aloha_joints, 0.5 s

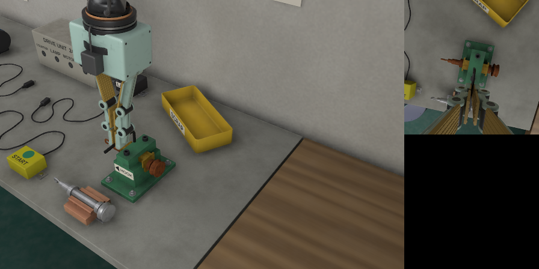R joints -39 42 103 -2 39 127, 621 476 950, -3 -5 -100, 100 7 -3, 4. Torso joints 164. Camera 1135 34 1482, -45 64 -62, 82 58 1
[-0.687, 0.734, 1.790, -0.033, 0.673, 2.218, 0.02, 0.164]

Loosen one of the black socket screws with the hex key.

[-0.669, 0.736, 1.791, -0.071, 0.716, 2.195, 0.00, 0.164]
